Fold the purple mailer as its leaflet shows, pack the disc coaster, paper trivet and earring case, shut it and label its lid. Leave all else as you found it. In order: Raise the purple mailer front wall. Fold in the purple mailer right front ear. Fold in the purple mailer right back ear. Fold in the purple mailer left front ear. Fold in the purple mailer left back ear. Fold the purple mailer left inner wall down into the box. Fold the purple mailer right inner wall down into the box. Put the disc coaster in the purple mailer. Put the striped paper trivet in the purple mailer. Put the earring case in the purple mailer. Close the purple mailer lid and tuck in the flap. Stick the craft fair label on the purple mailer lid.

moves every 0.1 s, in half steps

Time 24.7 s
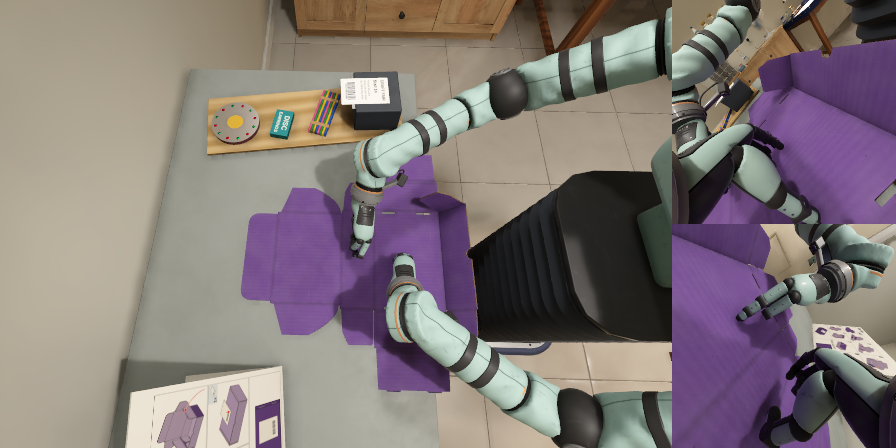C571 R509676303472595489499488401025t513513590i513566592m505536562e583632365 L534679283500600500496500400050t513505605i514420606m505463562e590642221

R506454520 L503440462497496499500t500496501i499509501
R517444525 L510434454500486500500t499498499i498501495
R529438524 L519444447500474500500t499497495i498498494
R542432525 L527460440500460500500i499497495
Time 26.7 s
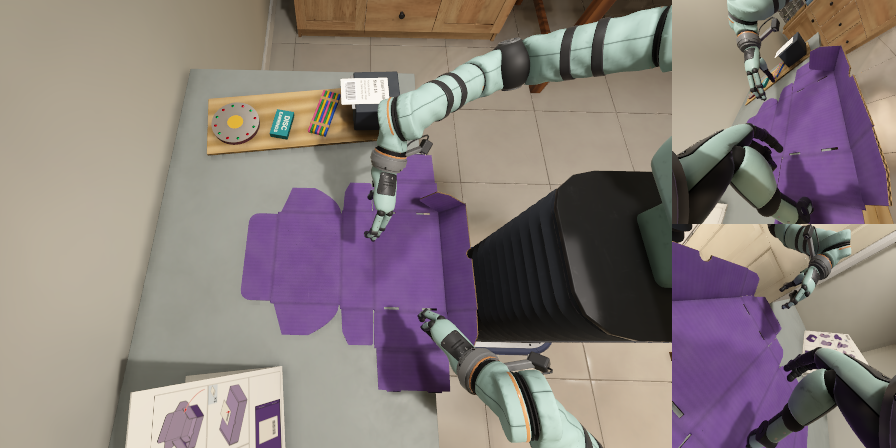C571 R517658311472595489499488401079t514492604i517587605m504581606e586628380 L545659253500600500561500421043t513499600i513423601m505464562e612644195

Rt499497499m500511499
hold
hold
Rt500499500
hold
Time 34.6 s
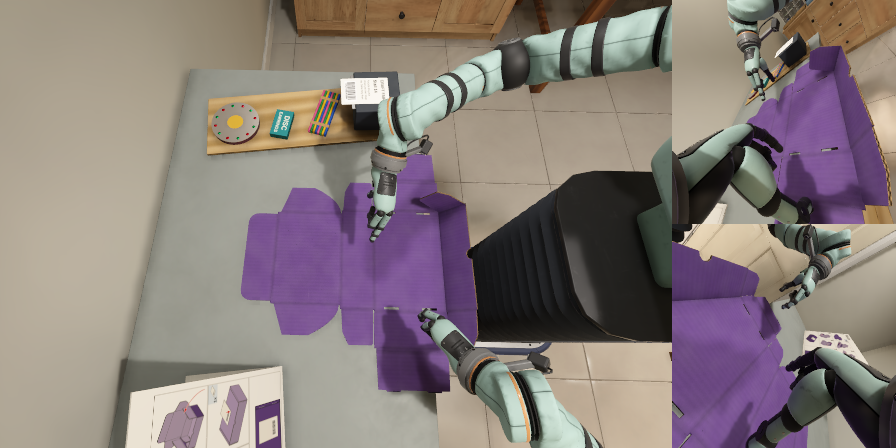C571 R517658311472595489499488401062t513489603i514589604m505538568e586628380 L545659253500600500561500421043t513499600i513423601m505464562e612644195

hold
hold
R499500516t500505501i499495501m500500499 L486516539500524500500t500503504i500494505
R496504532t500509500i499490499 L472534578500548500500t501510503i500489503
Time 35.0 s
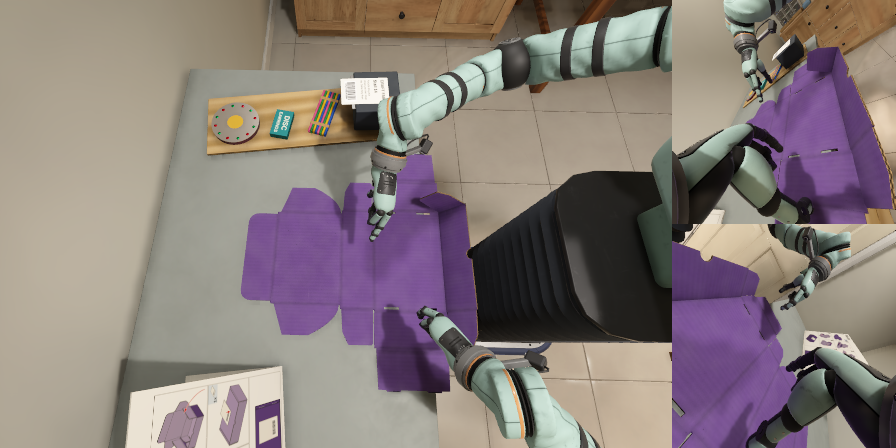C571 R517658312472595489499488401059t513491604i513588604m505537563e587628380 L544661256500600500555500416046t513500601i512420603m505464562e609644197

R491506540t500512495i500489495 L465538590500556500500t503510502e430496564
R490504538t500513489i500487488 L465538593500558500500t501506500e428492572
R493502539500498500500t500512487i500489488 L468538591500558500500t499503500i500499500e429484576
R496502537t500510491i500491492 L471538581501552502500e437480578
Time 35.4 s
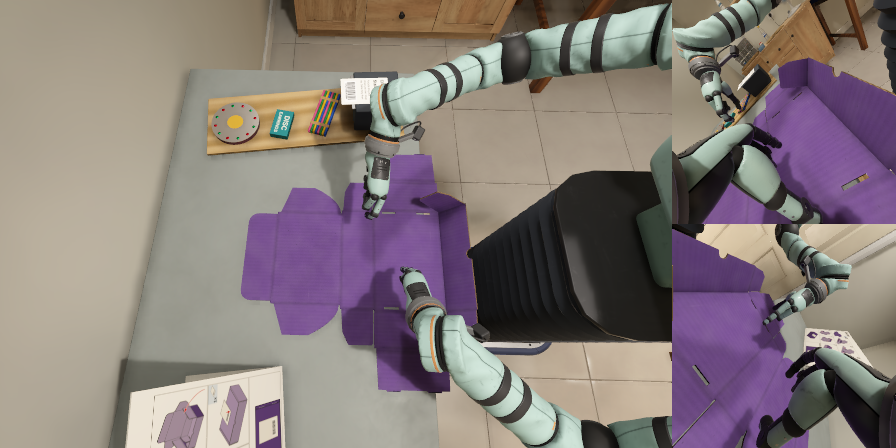C571 R515660321472595489499488401034t513507595i513570594m505537563e588628384 L536671276501600499514499401059t514510603i513411604m505464562e594642212

R495504535t500506499i501495500m500500499 L482542554501534502500
R495506535t500499499i500500499m499500500 L493544525501516502500
R495508535t500503499i500498499 L498536508
R492516535500498500500t500501498i500500499 L501524502
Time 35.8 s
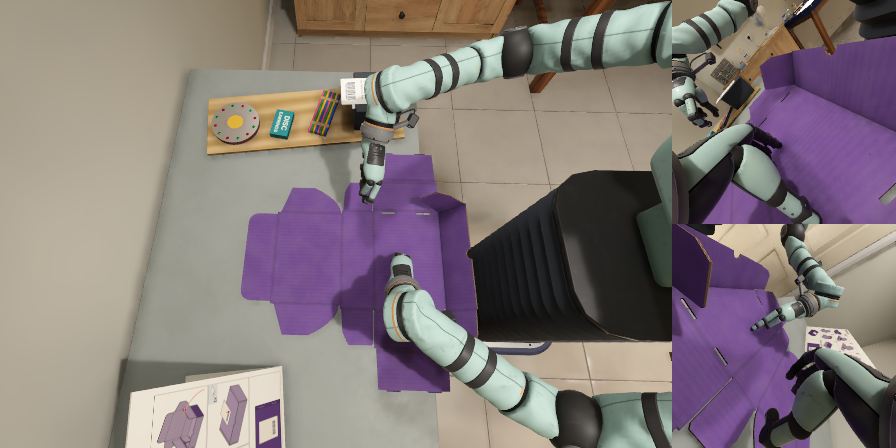C571 R514662328472595489500488401028t513511592i513566592m505537562e590627386 L533679284501600500497500400060t513511603i513412604m505464562e589641221

R487536534 L503514498
R483558531m501500500 Li501499500
R481570528
R482568523 Lt501498501
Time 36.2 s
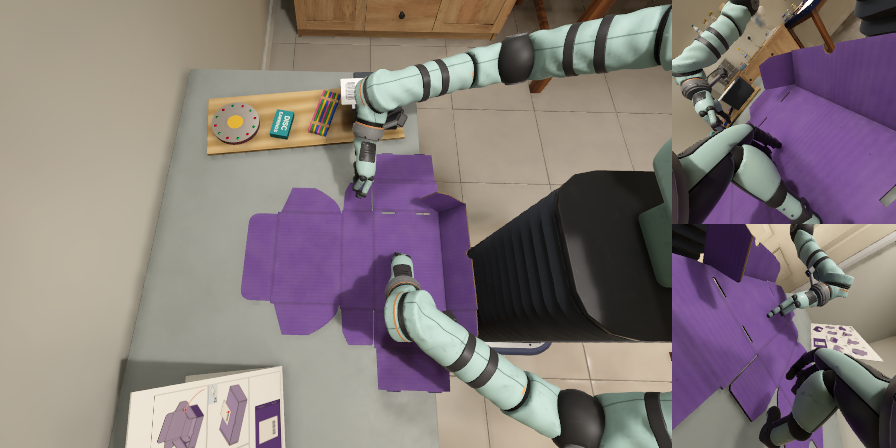C571 R511672336473595488501488401026t513513591i513566592m505537562e589629382 L533680284500600500497500400062t512512603i512412604m505464562e590641221

R490548510 Li501499500
R499530498 Lt500497501
R502514496
Lt500497501
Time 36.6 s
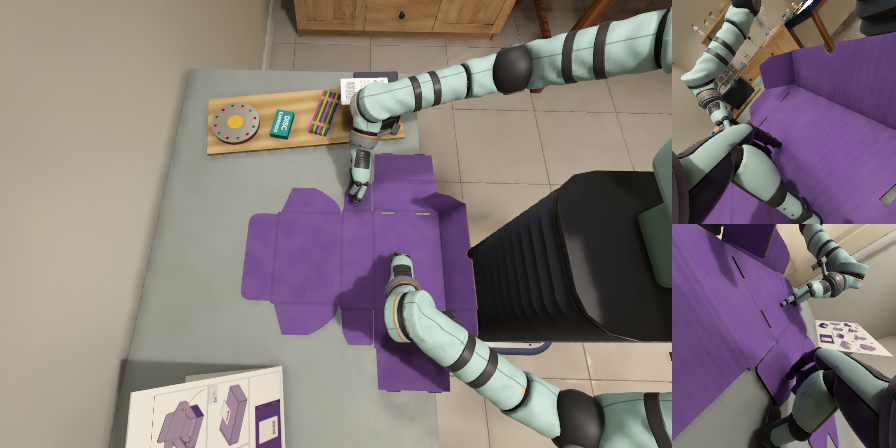C571 R509682337472595488501488401026t513513590i513566592m505537562e588630379 L533680284500600500497500400062t513512603i513411604m505464562e590641221

Li501499500
L502514499
Lt500496501
hold
Rt501500500
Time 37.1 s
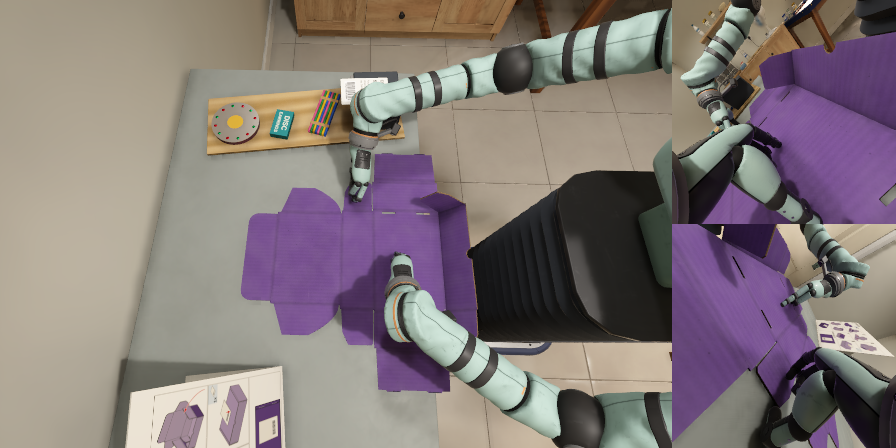C571 R509682337472595489501488401026t513513590i513566592m505537562e588630379 L533680284500600500497500400062t513512603i513411604m505464562e589641221

hold
hold
R498500494t502500500 Lt501495502
R499500488
R501500487 Li502499500
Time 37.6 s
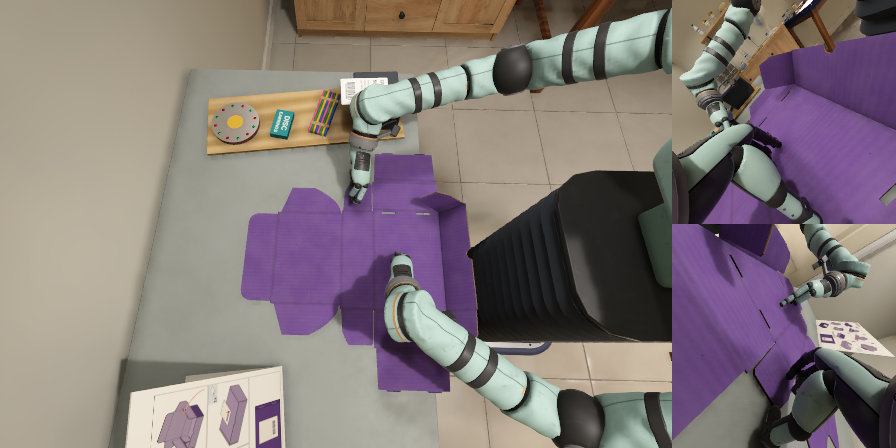C571 R509682336472595489500488401026t514513590i513566592m505537562e588630378 L533680284500600500497500400061t513511603i513411604m505464562e589641221

R501500487
R502490489 Lt500495502
R500478490 Li501499500
R500468490t500502500
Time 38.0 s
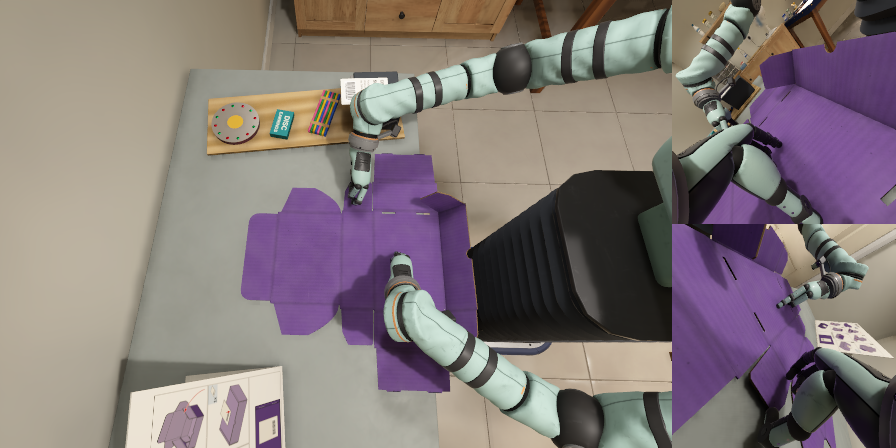C571 R509679335472595489500488401028t514511591i513566592m505537562e588630379 L533680284500600500497500400061t513511603i513411604m505464562e589641221

R501464487 Lt500494502
R500460483
R501458480t500504499
R501472484 Lt500494502
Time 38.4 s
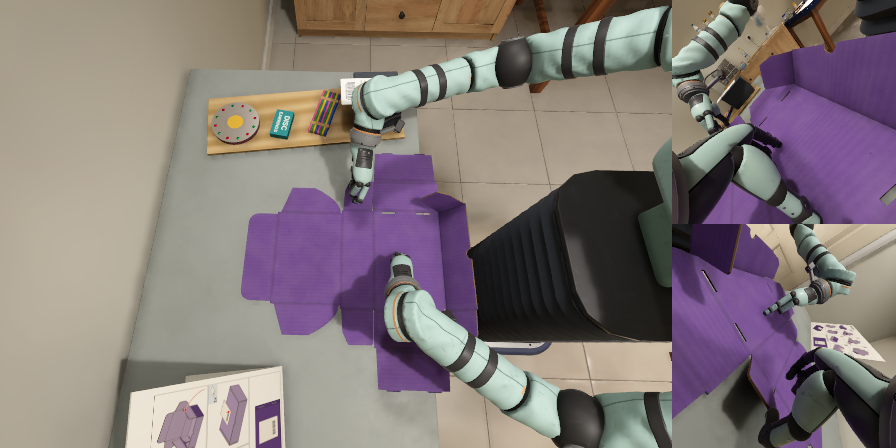C571 R509672332472595489500488401028t514511591i513566592m505537562e587628381 L533680284500600500497500400061t513511603i513411604m505464562e589641221

R500488493500500500500t500504498
hold
hold
Rt501502499 Lt499494502
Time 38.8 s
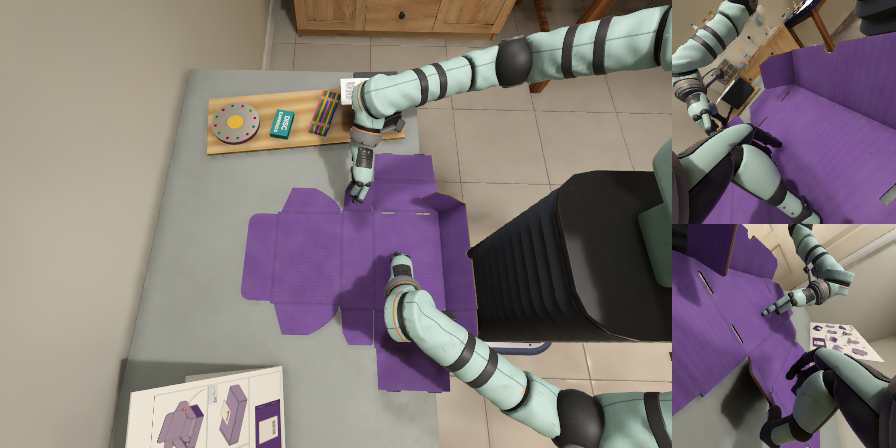C571 R509671332472595489500488401025t513514590i513566592m505537562e587628381 L533680284500600500497500400061t513511603i513411604m505464562e589641221

hold
R500496493
R500482478t501501500
R500470461t501501500
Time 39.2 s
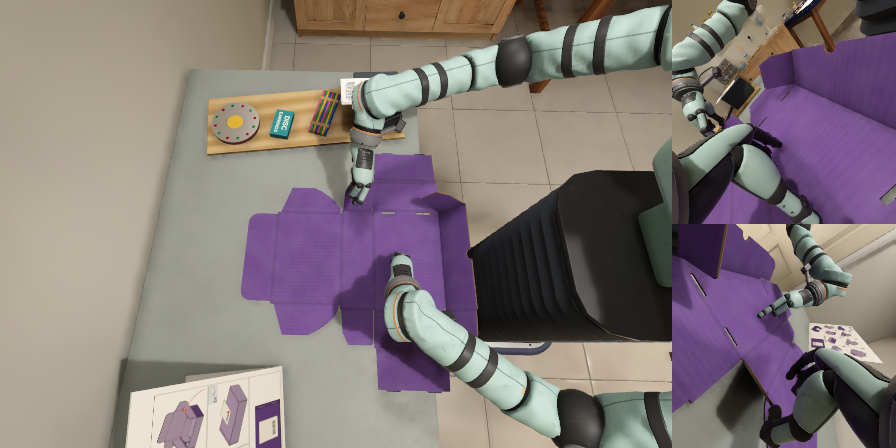C571 R509668329472595489500488401025t514514590i513566592m505537562e587628381 L533680284500600500497500400061t513511603i513411604m505464562e589641221

R499472450
R498480445t501500500
R498490445 Lt500493502i501500500
R500498444
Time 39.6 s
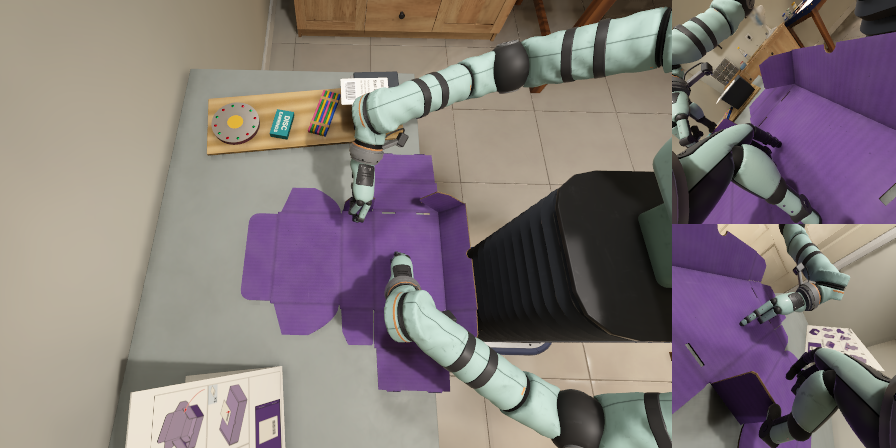C571 R509665317472595489500489401024t514514590i513566592m505537562e584627377 L533680284500600500497500400061t513510603i513410604m505464562e589641221

R500508447t501499501
R497516451
R499524460t501499501
R500528466t500499500 Li500501500
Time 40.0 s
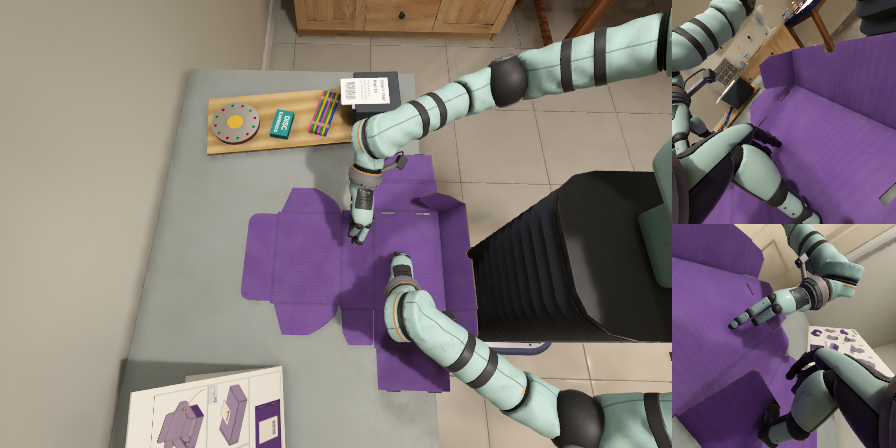C571 R508669308472595489500488401025t515514591i513566592m505537562e582628369 L533680284500600500497500400061t513511603i513410603m505464562e589641221

R501530473
R501530480t499499500
R500530486
R499526491 Li500502501
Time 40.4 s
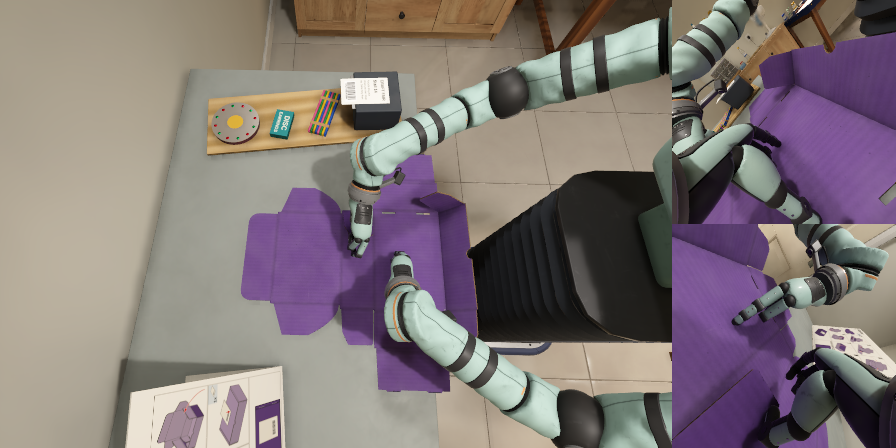C571 R508676303472595489500488401026t514512590i513566592m505537562e582630364 L533680284500600500497500400061t513511603i513410603m505464562e589641221

R501514494
hold
Li501503501
Rt500501500
Li501504501
Li501505501
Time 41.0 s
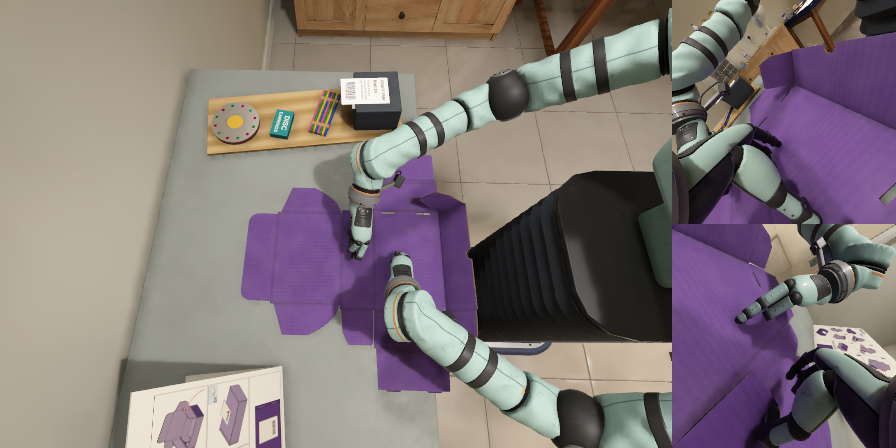C571 R508678302472595489500488401026t514513591i513566592m505537562e582631363 L533680284500600500497500400061t513511603i513410603m505464562e589641221

Li501507502
Li501508502
Li501510503
Li501512503
R499492503 L503504493t500492502i501513503
R501474512 L502472479i501515503
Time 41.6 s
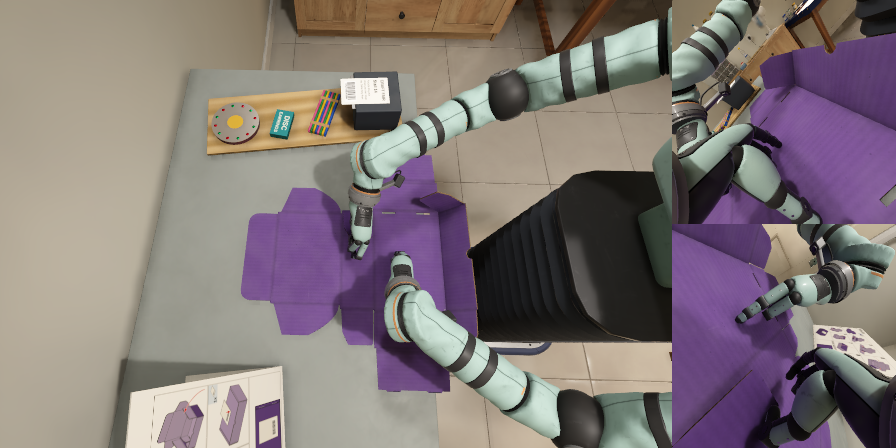C571 R508678303472595489500488401026t514513591i513566592m505537562e582630363 L533680284500600500497500400061t513511603i513412603m505464562e590641221

R504456519 L504442463497496499500t500494502i500511503
R513444522 L510434454498488501500t500496500i499503496
R527438525 L519444450500476500500t500496497i499499495
R542434525t499500500 L528458442502462499500e541512450
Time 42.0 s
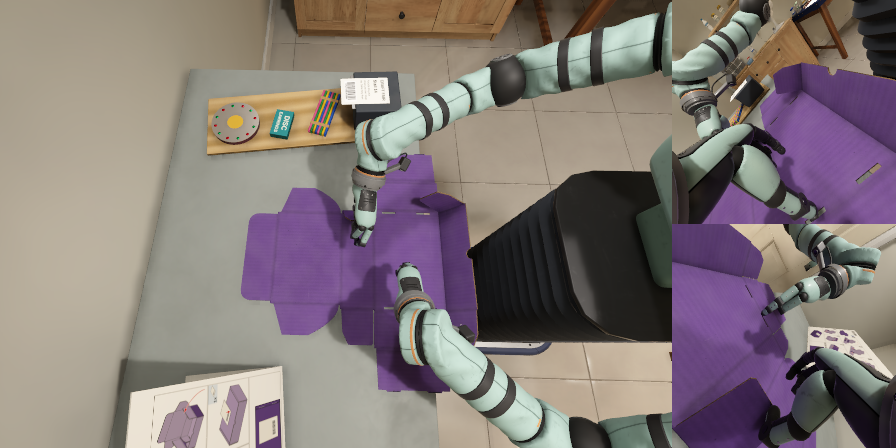C571 R510666308472595489500489401026t514513591i513566592m505537562e583629372 L534668274500600499507499400045t513502605i513425603m505464562e591640210

R544438521 L531470437500452500500t500496496
R526466513 L531476437500448500500t501484500i501514499m500500498
L531478437501448497500t500500498i500499499m500499500
R500498500 L531478437501448497500t499503498e560510461
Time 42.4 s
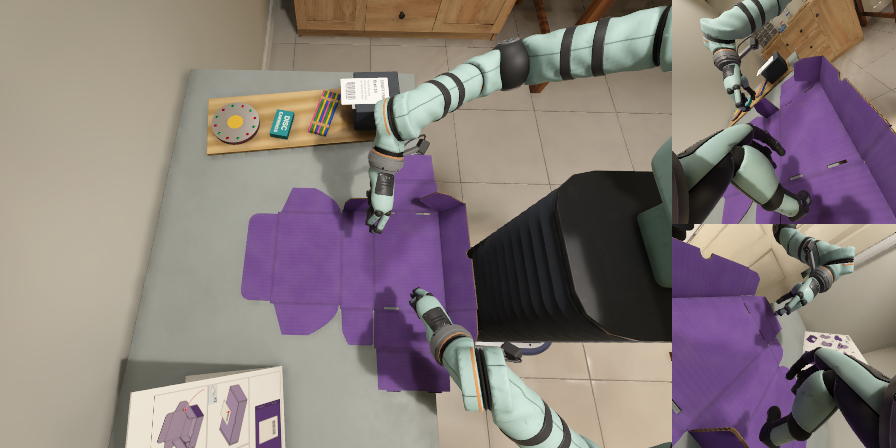C571 R516658311472595489500488401026t513513591i513566592m505537562e586628379 L541662260500600500544500410032t513492602i513430601m505464561e604643198

L529480443500456500500m500500501
L518488470498476501500t500503499
hold
Lt499500500
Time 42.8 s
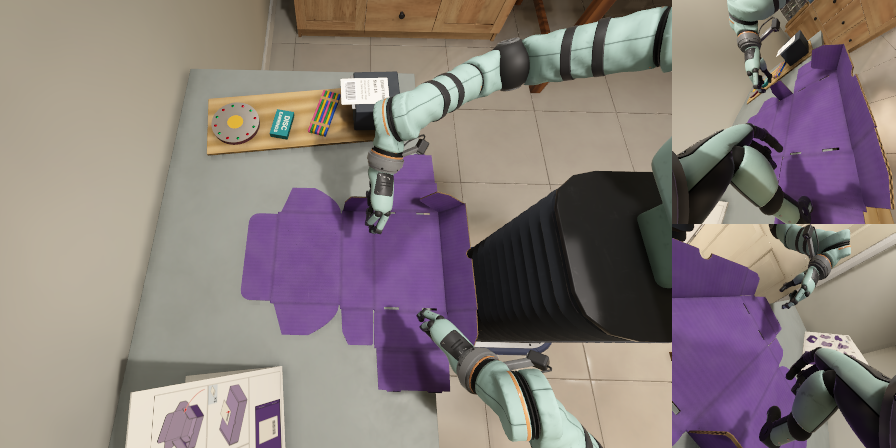C571 R516658311472595489500488401026t513513591i513566592m506537562e585628379 L545660253500600500562500422043t513499600i513422600m505464562e612644194

Lt499500500
Lt500501500
Rt500498504i500504505m499500505
Rt501491511i501512512m499504521 Lt501500500
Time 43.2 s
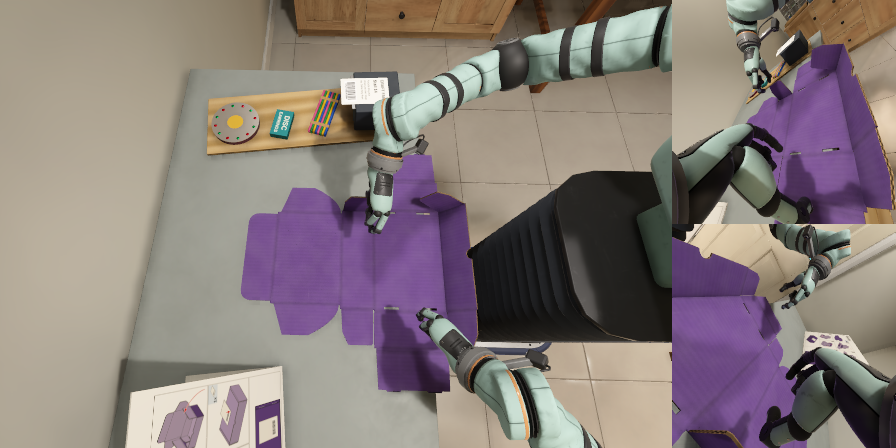C571 R516658311472595489500488401027t513513591i513567593m505537564e585628379 L544660253500600499562500422043t512499600i513422600m505464562e612644194

Rt501483513i502519512m498525538
Rt500481508i504517506m498544535
Rt500486502m498544521
Rt499493500i503503499m501527505
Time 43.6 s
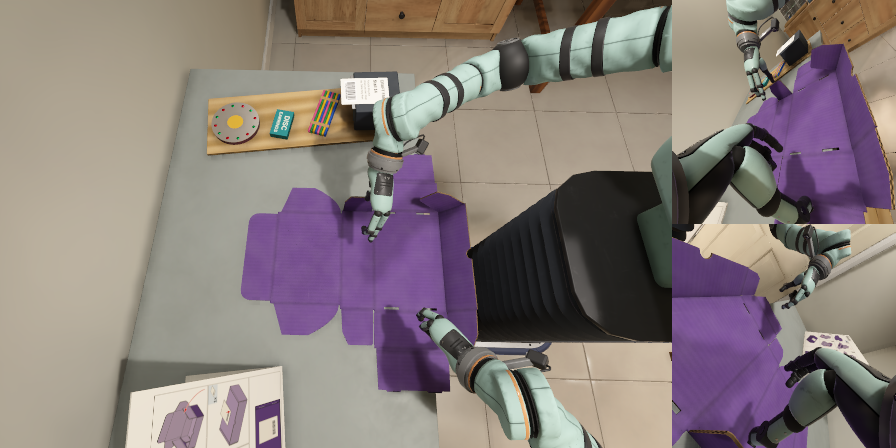C571 R516658311472595489500488401075t514493604i516587605m502574605e585628379 L545660253500600499562500422043t513499600i513422600m505464562e612644194

Rt499496499m501516500
hold
hold
Ri500503499m500501500 Le495492489
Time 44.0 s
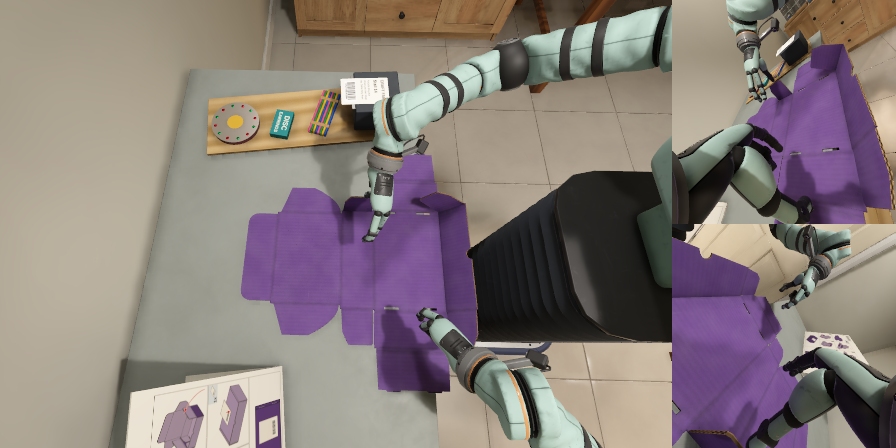C571 R516658311472595489500488401081t513489603i518586605m503590605e585628379 L545660253500600499562500421043t513499600i513422600m505464562e612644194

Le482464457
Le469436431
Le463422429
L502496499502500499500e461416437
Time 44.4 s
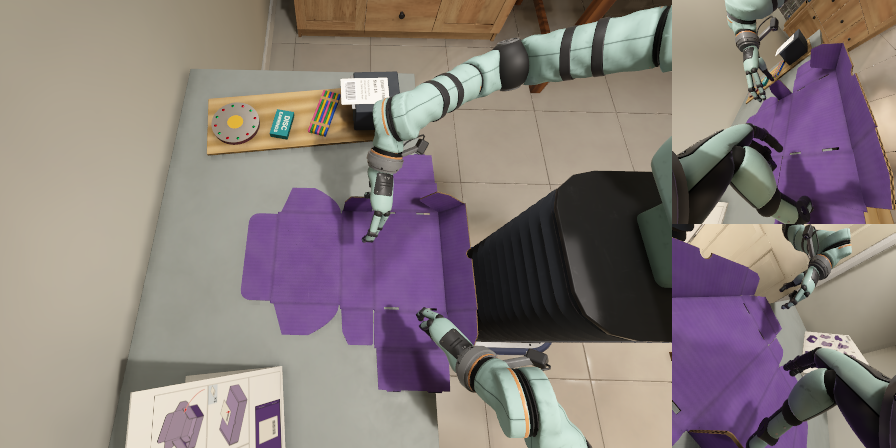C571 R516659311472595489500488401081t513489603i518588605m503590605e585628379 L544660253500600499562499422043t513499600i513422600m505464562e606632182

Le462414449
Le461412459
Le461414469
Le470432482
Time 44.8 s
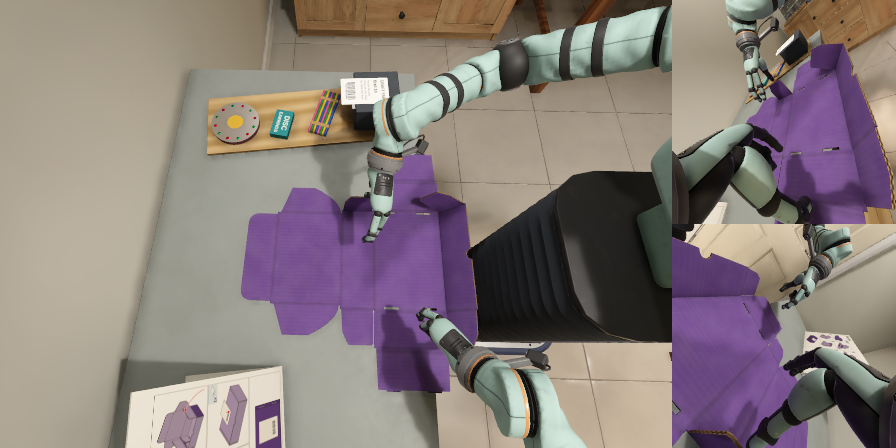C571 R516659311472595489500488401081t513489603i518588605m503590605e585628379 L544660253500600499562499422043t513499600i513422600m505464562e597613173

hold
hold
L503498501
hold
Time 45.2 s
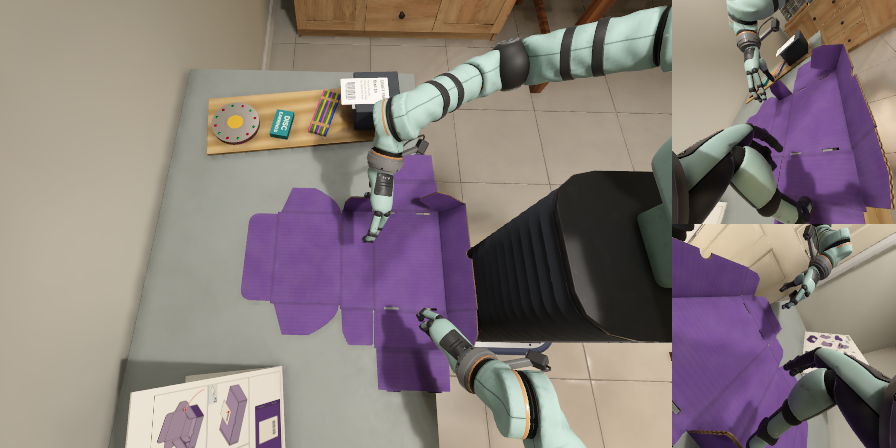C571 R516658311472595489500488401081t513489603i518588605m503590605e585627379 L545660253500600499562499422043t513499600i513422600m505464562e596609172

R504498499t500504502i500498501m500498500 L503498501501498502500
R526514492504502495500t500507502i500495501m500495500 L520506491507482510500
R551534482508502487500 L544516479515462521500
R566542476510502483500i500496500m500495500e516522491 L558520474519454528500
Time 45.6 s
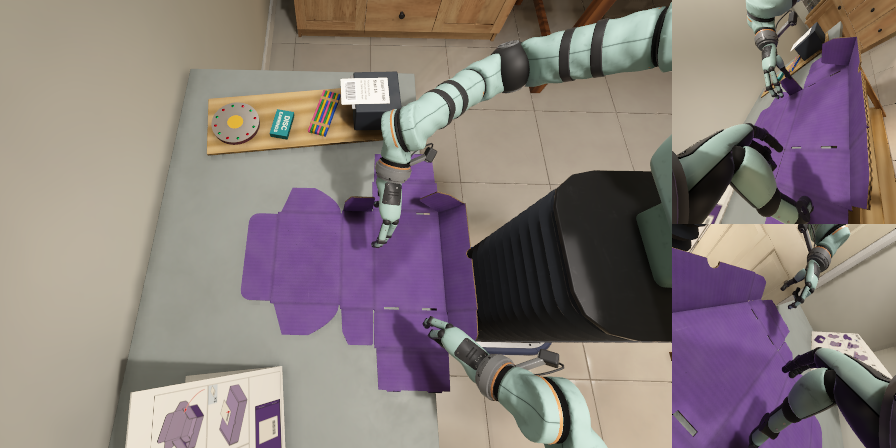C571 R523664308478597493499492400076t513495604i518583606m503585605e587629379 L550662250489599506575512435043t513499600i513422600m505464562e605613169

R569544474510502483500t500503500i500498500m500495500 L559522473519450528500
R562546477510502486500t500502500m500501500 L554524477519450528500
R549548483508500487500t500507502i500496501m500498500 L549524483519450531500
R530544491506500491500t500497500i500501500m500499500 L527530515515454536500
